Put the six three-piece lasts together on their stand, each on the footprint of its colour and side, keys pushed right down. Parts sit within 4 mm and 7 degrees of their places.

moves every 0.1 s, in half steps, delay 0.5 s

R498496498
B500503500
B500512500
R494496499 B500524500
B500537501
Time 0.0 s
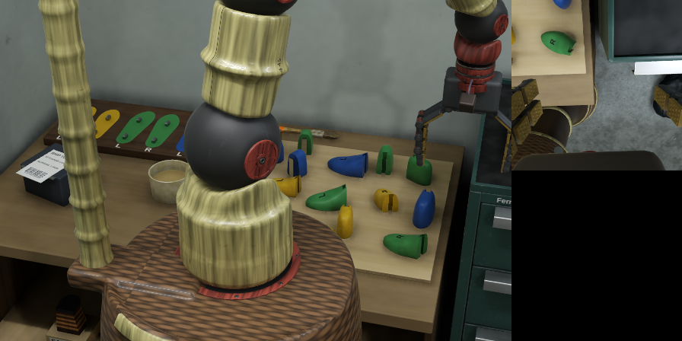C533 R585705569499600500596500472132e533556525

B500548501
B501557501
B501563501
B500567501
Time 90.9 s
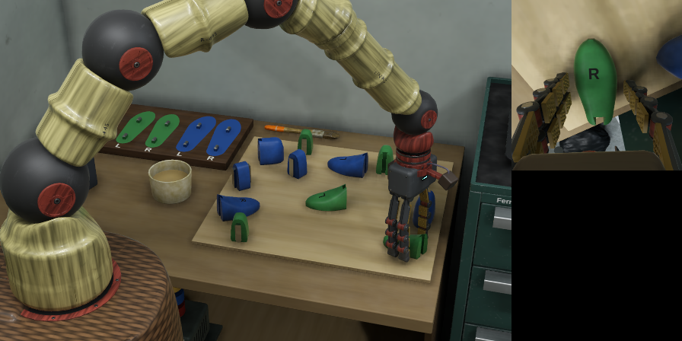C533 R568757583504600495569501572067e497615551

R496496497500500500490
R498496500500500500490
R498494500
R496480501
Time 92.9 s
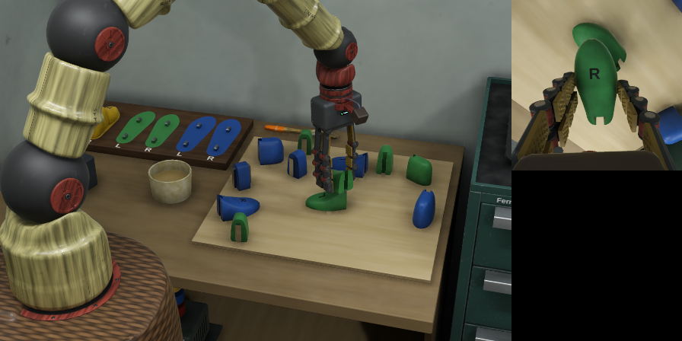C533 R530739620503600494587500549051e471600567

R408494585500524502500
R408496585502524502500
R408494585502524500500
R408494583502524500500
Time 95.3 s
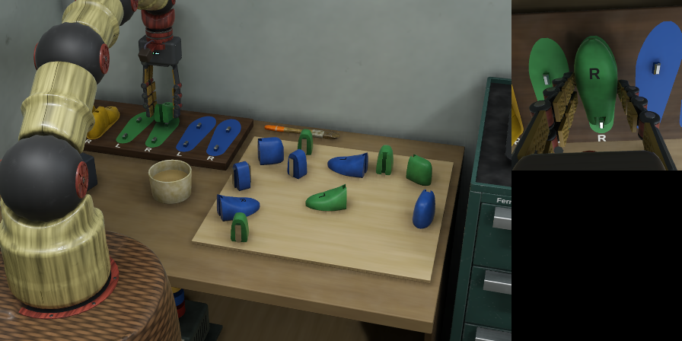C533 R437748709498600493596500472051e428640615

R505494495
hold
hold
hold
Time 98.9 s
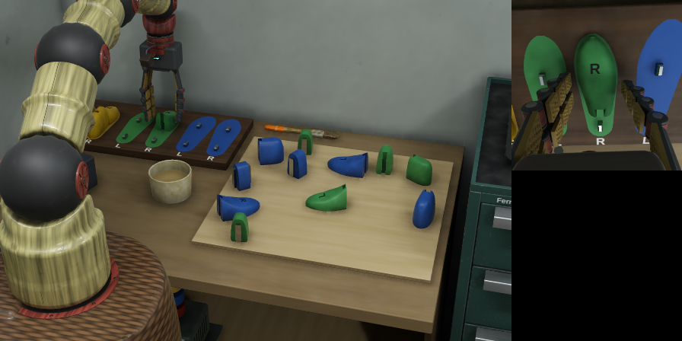C533 R437746708498600493596500473062e429637613

R622486447502472498500
R622492445502472498500
R622494445502472498500
R622498445502472498500
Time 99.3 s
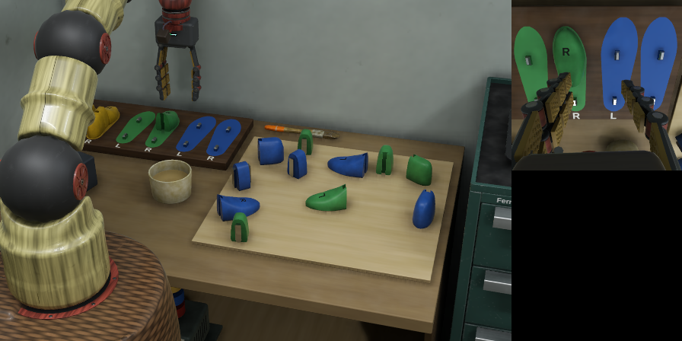C533 R454731701498600494598501479062e438624606

R622496447504472499500
R622496447504472497500
R622496447503472496500
R620498447503472496500
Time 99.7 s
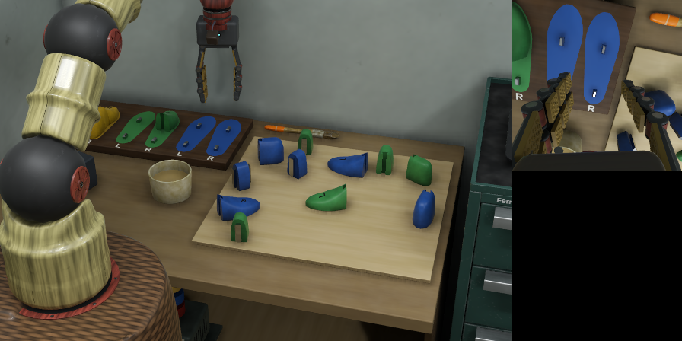C533 R478729691499600496600501499062e450618600

R620498447502472498500
R622496447503472496500
R622496447503472496500
R620498447503472496500
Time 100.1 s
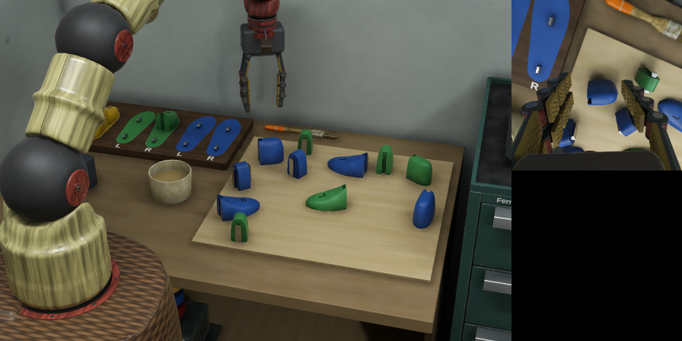C533 R504729680500600499598500519062e461617593

R618498447503472496500
R618498447503472494500
R618498449503472494500
R616504449501474494500
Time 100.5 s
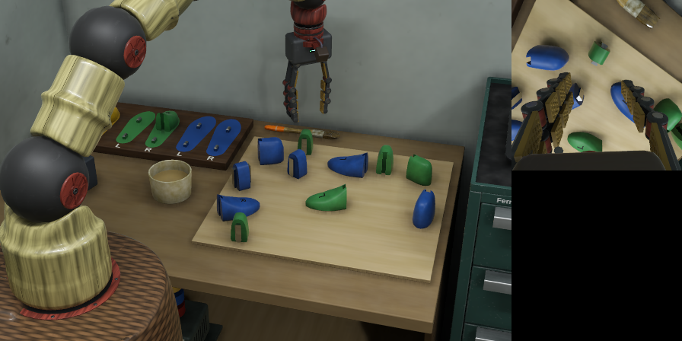C533 R529729670501600501592499539062e474620588

R616512449501476496500
R605522453503482496500
R588532461503490496500
R558534471501496496500
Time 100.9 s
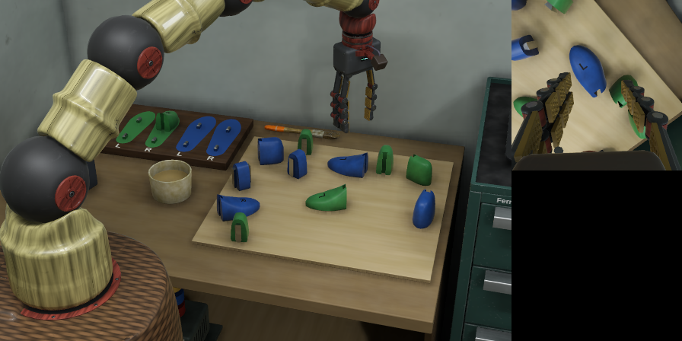C533 R554730659502600503582496557062e486626582

R528528484
R507518495500500498500
hold
hold
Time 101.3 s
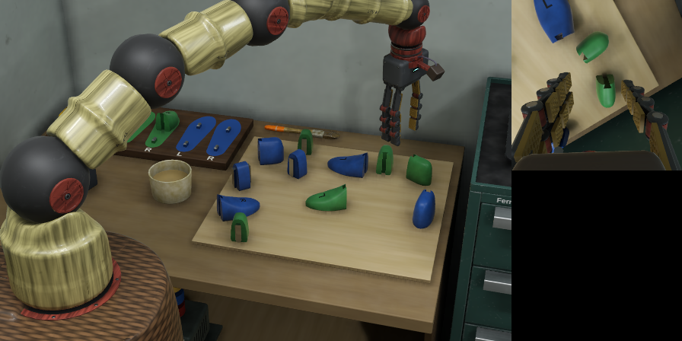C533 R577734649503600505573495568062e499640578

hold
hold
R496512497
R496528497
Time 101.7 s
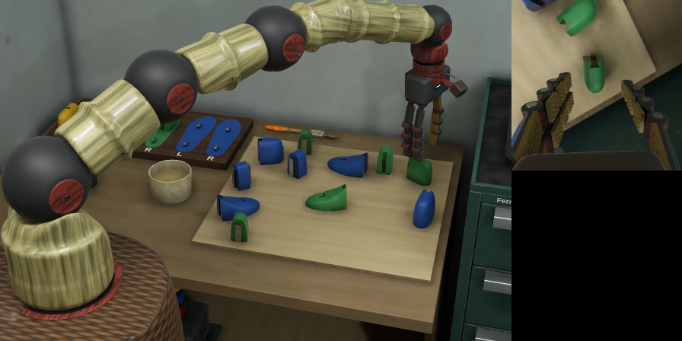C533 R584740647504600505572494569062e501646578

R496548497
R496554497
R494546497
R494528497
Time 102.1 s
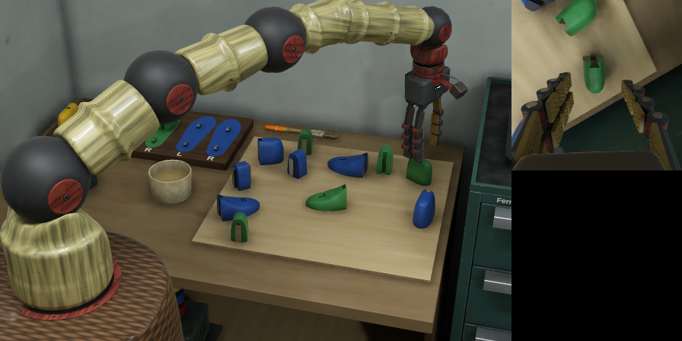C533 R584740646504600505572494569062e501647578

R496508497
hold
hold
hold
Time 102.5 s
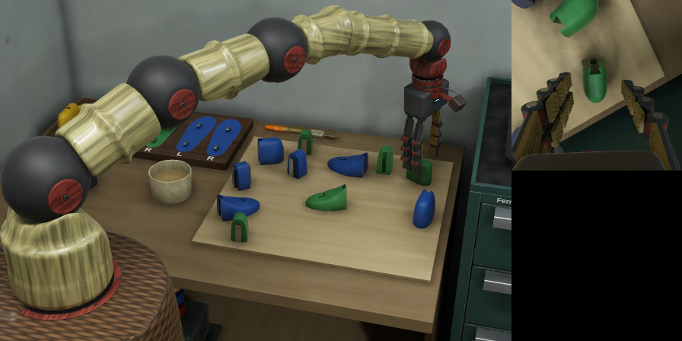C533 R584750646504600505572494569062e502653579

R496496497500498500460
R496496497500498500460
R494496497500500500460
hold
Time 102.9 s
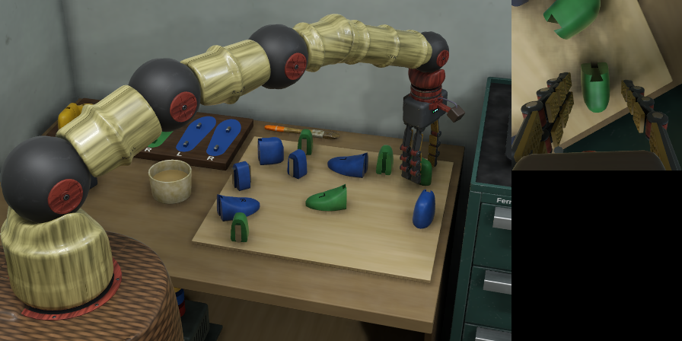C533 R584753647504600505572494569062e502654579

hold
R497496496500500500460
R497496496500500500460
R496496497500500498460
R496494497500500498464
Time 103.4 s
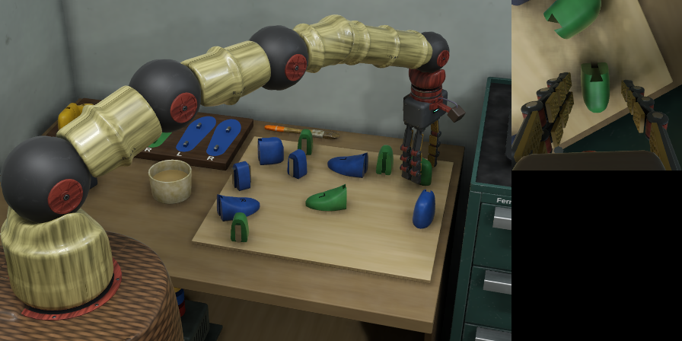C533 R584753647504600505572494569062e502655579

hold
hold
hold
R496492497
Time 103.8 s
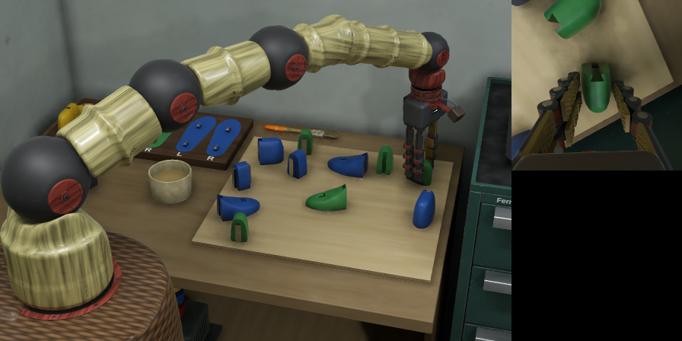C533 R584753646504600505572494569035e502655579

R494478497
R490456499
R473426505
R448408511500502500500
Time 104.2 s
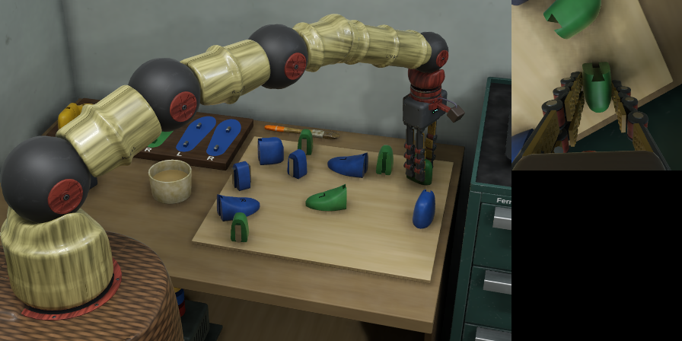C533 R584753647504600505572494569034e502654579

R415414519500510500500
R390436526500516502500
R375460532498522502500
R375472534498526502500
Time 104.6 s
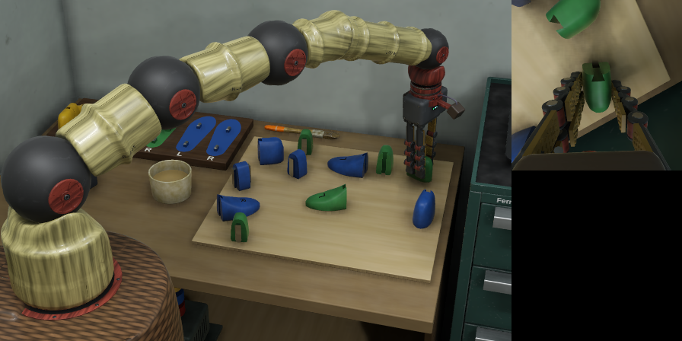C533 R583748647505600505572493569033e500647578

R373482534500528502500
R373486534500528502500
R371488534500528502500
R369490533500530502500
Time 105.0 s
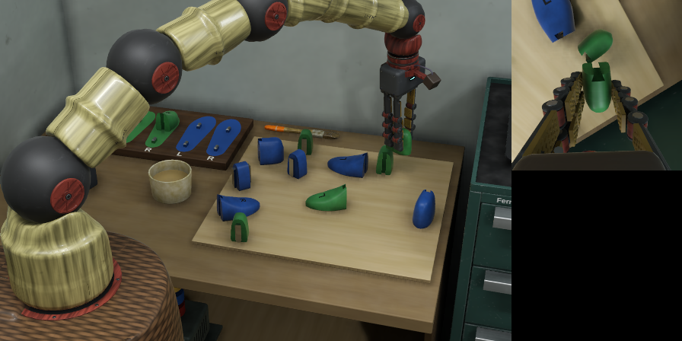C533 R566734651505600505577493564033e488626580

R371492534500530502500
R371490534500528502500
R373492534500528502500
R373490534500528502500
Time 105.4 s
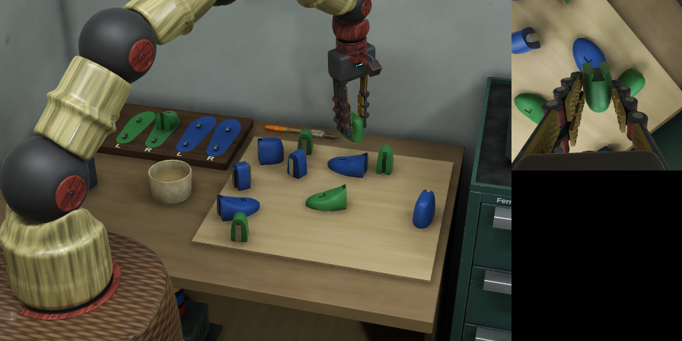C533 R540731659506600503588493547033e474614583

R371490534500528502500
R371490534502528502500
R371492532502528502500
R373490532500528500500
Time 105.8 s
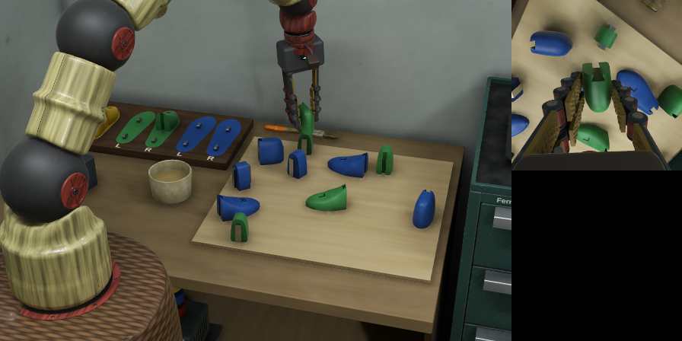C533 R513730666506600501596494528033e460608586

R373492534500528500500
R374494536500528500500
R375500534502528502500
R375506532502528502500
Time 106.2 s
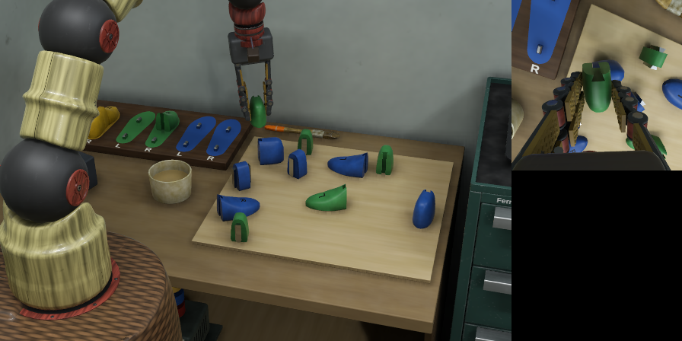C533 R487729674506600500599494508033e447605589

R379522531502524502500
R387536530500518500500
R415554521500510502500
R444564513502504502500
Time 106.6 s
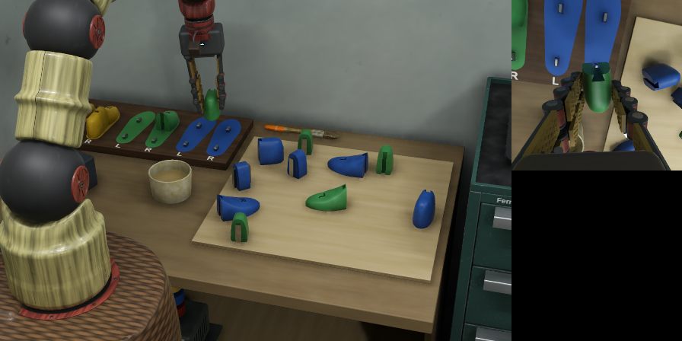C533 R461728681507600499599493488033e434606593

R477554503
R494534499
R502512498
hold
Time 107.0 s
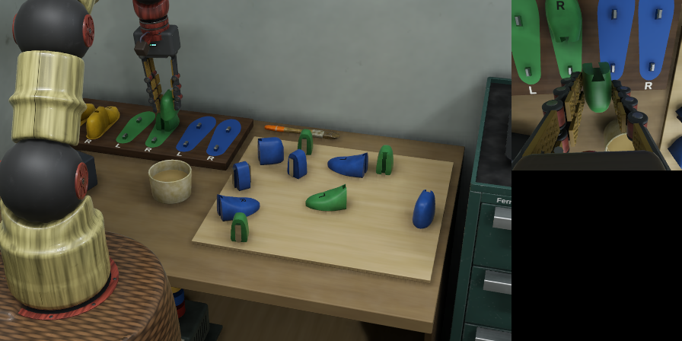C533 R437734688507600497596492473033e423612599

hold
hold
hold
R502496498
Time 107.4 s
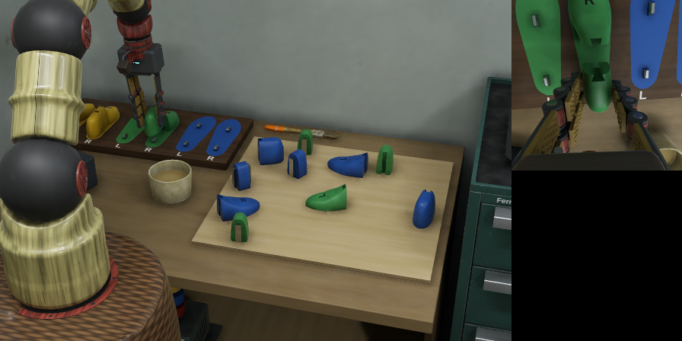C533 R431744690506600498596493472033e422617602

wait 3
R503504496500502500500
R501512496
R501516496
R500514498
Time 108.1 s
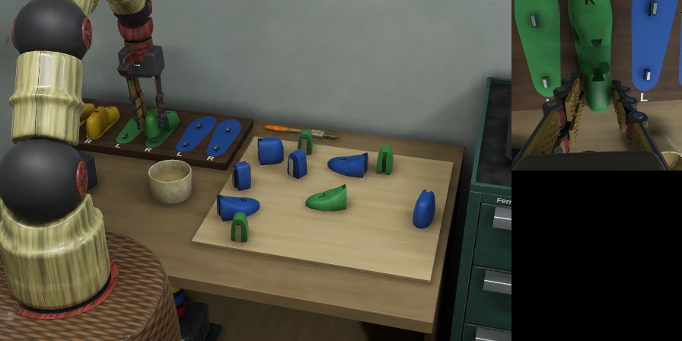C533 R431744690506600498596493472033e422617602

R502514498
R502514498
hold
hold
R500498498
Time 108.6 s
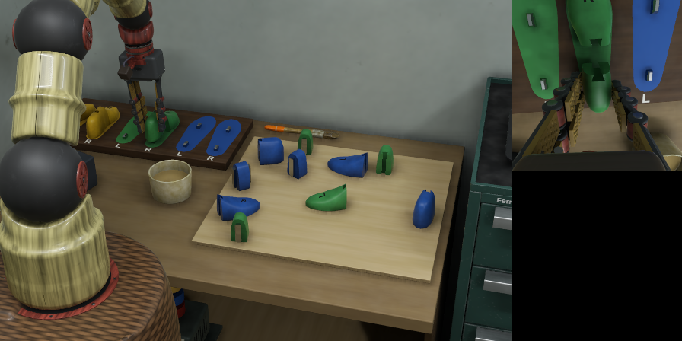C533 R431748690506600498595493471033e422619603

hold
R500498498500500500540
R500498498500500500540
R500498498500500500540
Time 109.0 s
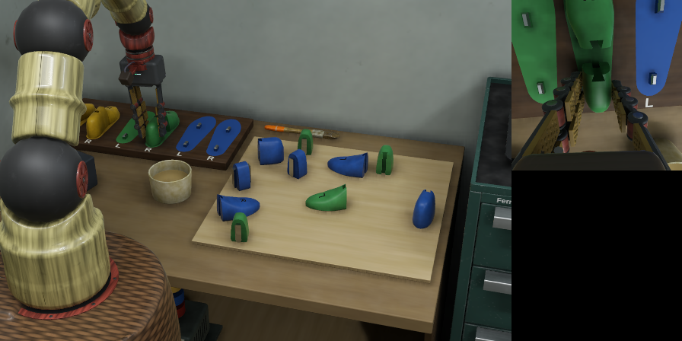C533 R432750690506600498595493471033e422620604

R500498498500500502540
R501498496500500502540
R503494496500500500540
R503494496502500500540
R500494498502500500540
R501496496500500500538
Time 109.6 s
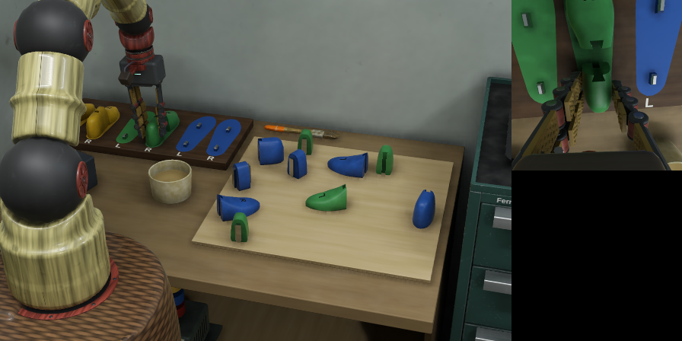C533 R431750690506600497595493471040e422621604

hold
R502498498
hold
hold
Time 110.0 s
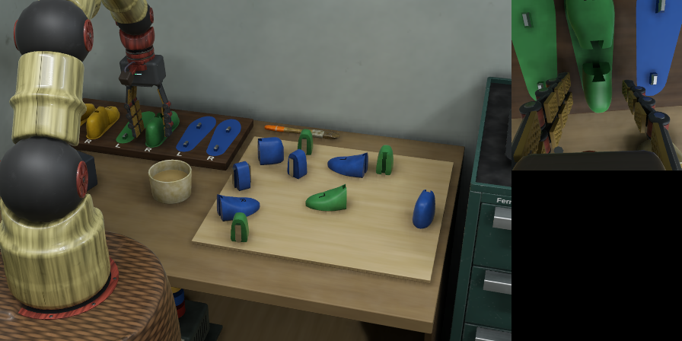C533 R431750690506600498595494471073e422620604

hold
hold
hold
R501494496
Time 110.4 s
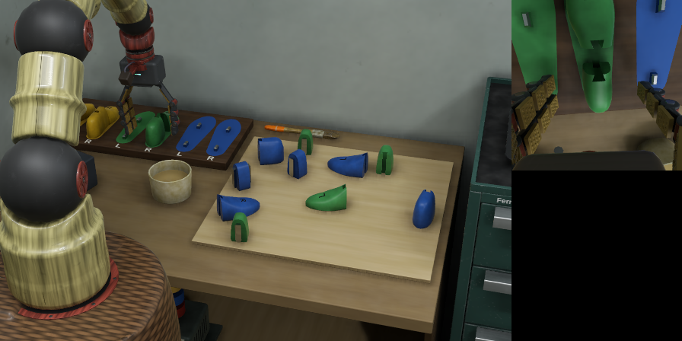C533 R432750690506600497595494471102e422621604

R501492496
R500488498
R499482496
R493470491
R477452479504504497500
R458438466511506495500
R438438450519510490500
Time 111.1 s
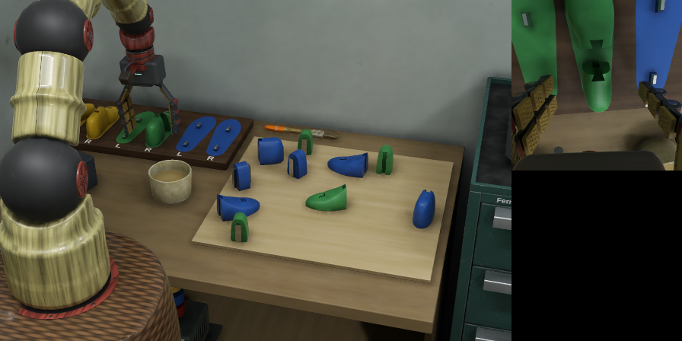C533 R431750689506600497595494471102e422620604

R425448438526514487500
R418460433530516488500
R416468435530514488500
R414476434530514488500
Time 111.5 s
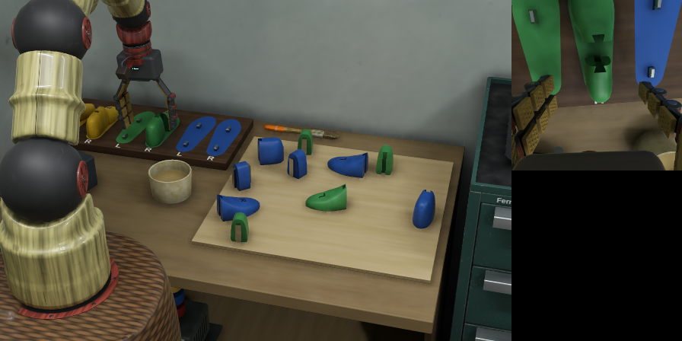C533 R428743687507600500595493469102e419611598

R412480432532514490500
R414484430531514492500
R418488433529514492500
R427500442523512495500
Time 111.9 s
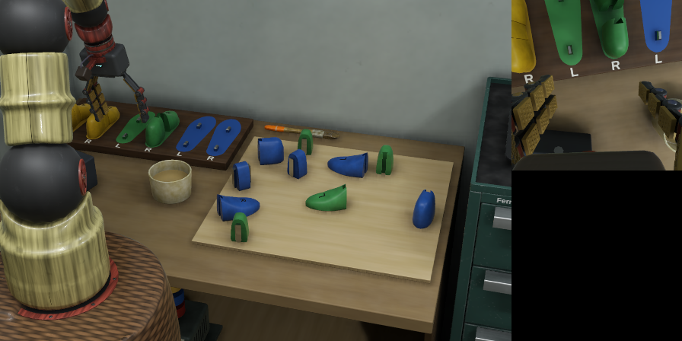C533 R413734675517597517591492459102e408596581

R439510454514508498500
R463518471506504499500
R484518484
R497510494
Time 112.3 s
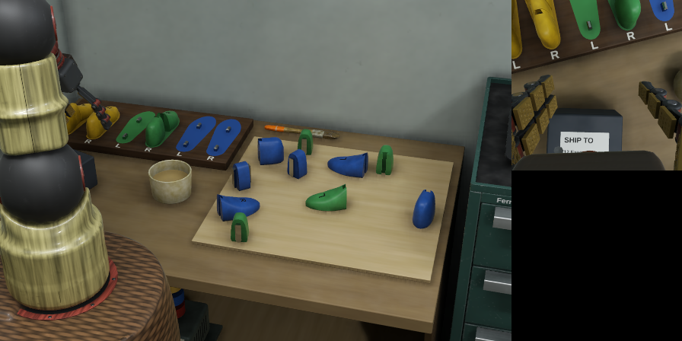C533 R395730662527589536586495449102e397593565

hold
hold
hold
R500496498
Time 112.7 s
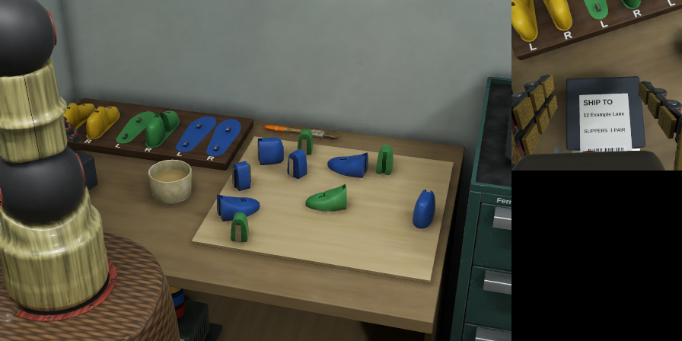C533 R384733654531585543583498444102e392596561

hold
R498496498
hold
R500496498
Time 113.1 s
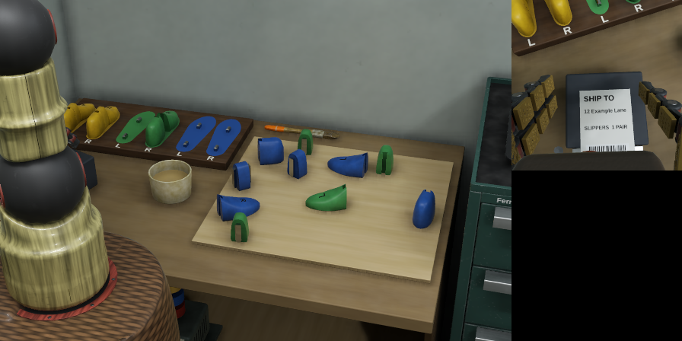C533 R383734653531585543583498445102e392596561

hold
hold
R510482499500500500460
R522466501500500500460
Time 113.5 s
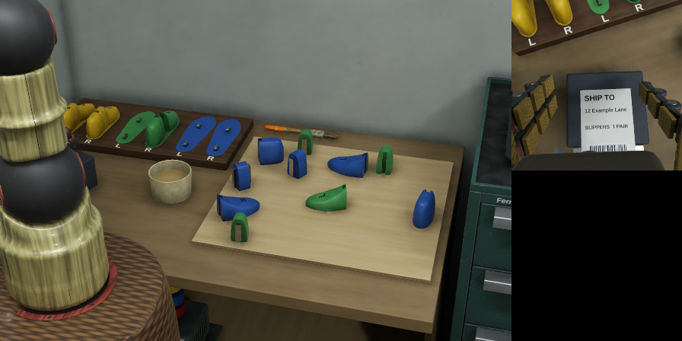C533 R383734653531585543583498445102e392596561

R557456509500498502460
R593460514496496501500
R618472520490494503500
R626484523485492504460
R628494523483492504460
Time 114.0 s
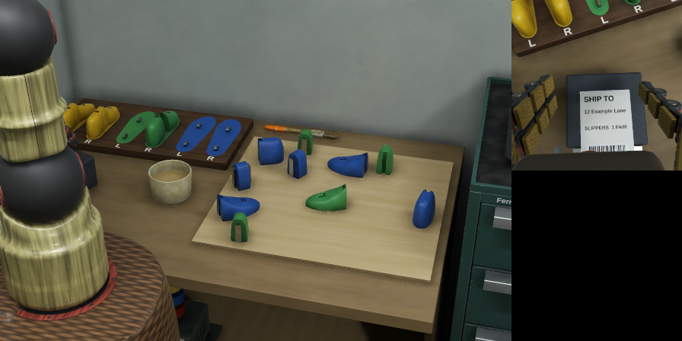C533 R385731654531585543583498445102e393594559

R628496523483492504462
R626500521483490504500
R628500521485490504500
R628500523485490504500
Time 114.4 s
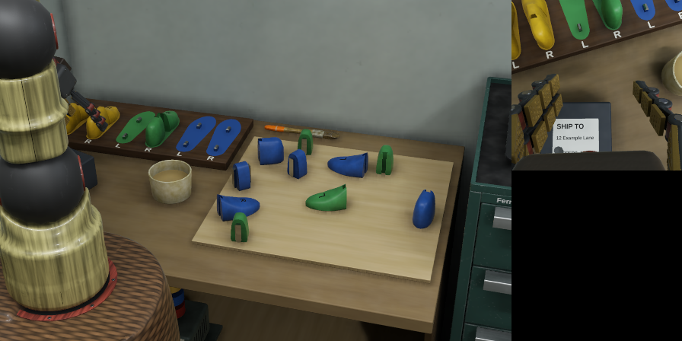C533 R406726658526588539586497449081e405588560

R628500521485488504500
R626502523485488504500
R626502521485488506500
R626502523485488506500
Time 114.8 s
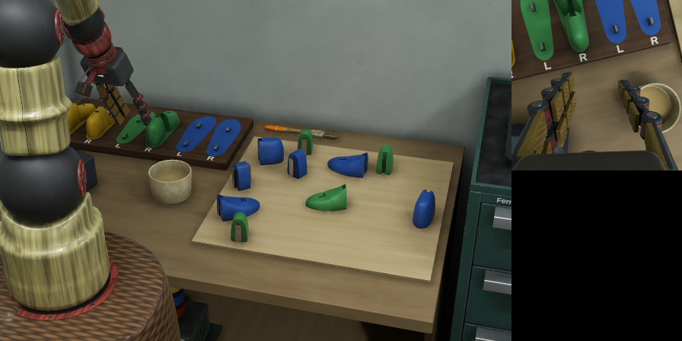C533 R432726663520593530589495455045e417586569

R628500521485488506500
R628502521485490506500
R628502523487490506500
R626506523487488506500
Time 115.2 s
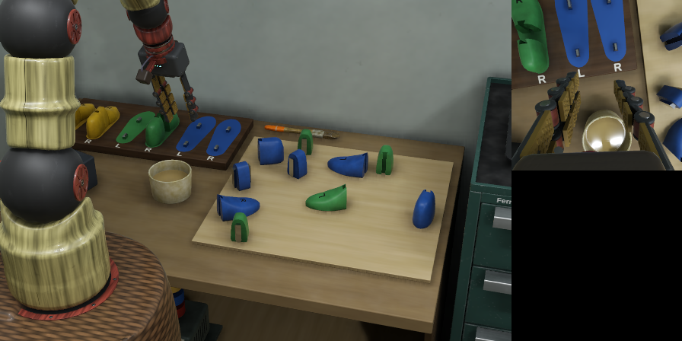C533 R458727668514597520593495463043e432590577

R624508522487488506500
R624514520487490506500
R620520520491492505500
R601530517494494503500
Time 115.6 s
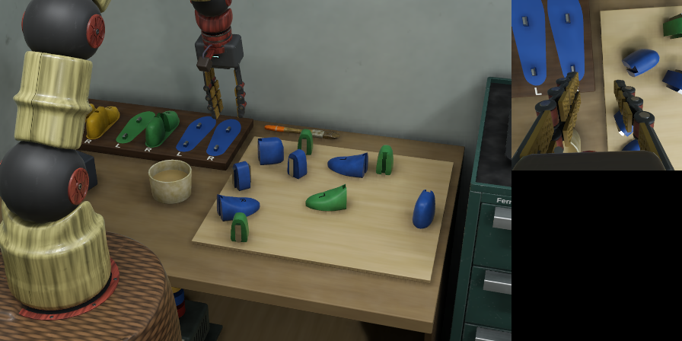C533 R484728673507599510596497471043e447599585

R577536512
R543534508
R518524502
R500512500
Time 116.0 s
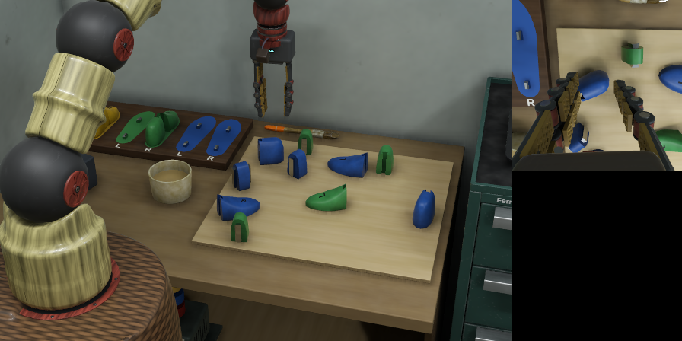C533 R510732678500600501598500478043e464616593

R498502498
hold
hold
hold
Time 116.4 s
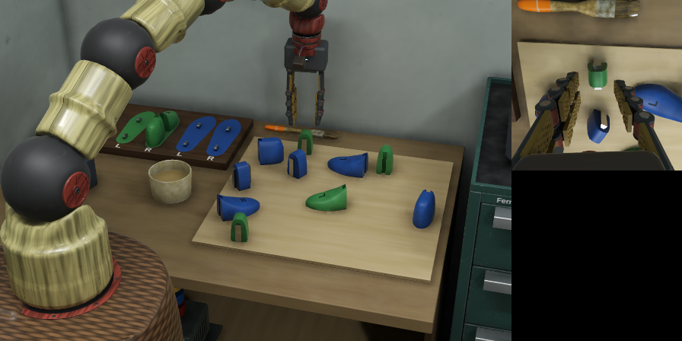C533 R522739680499600500598501480043e471628596

hold
R494496499
hold
R494496497
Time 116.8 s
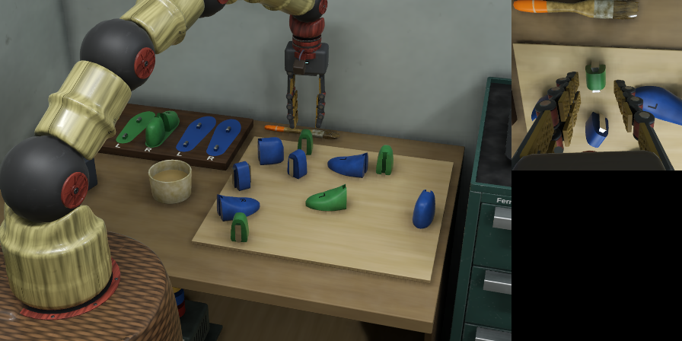C533 R522740679500600500598500480043e471629596

hold
hold
hold
R498506500
R498518500
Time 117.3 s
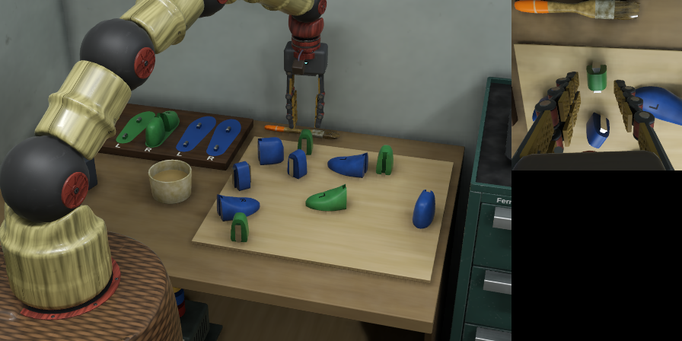C533 R521740680500600500598500480043e470628596

R498532498
R498538498500500502500
R498530498
R498520498
hold
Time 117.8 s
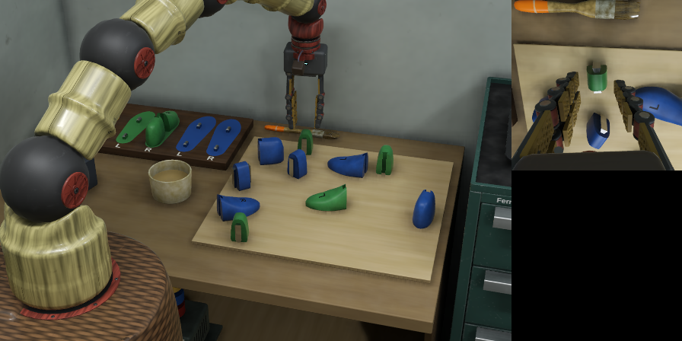C533 R521742680500600500598500480043e471630597

hold
hold
hold
R498498498500500498460
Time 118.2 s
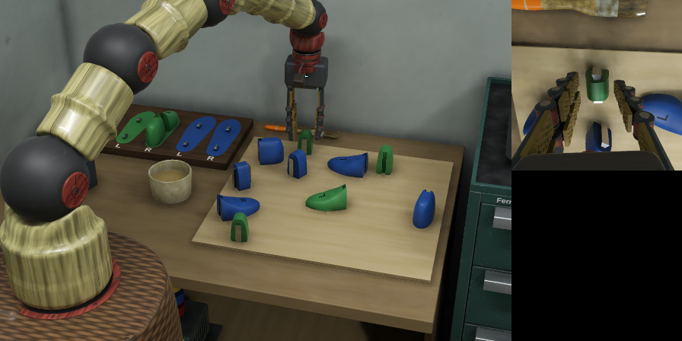C533 R521749680499600500598501480043e472634598

R498496498500500498460
R496496497500500500460
hold
hold
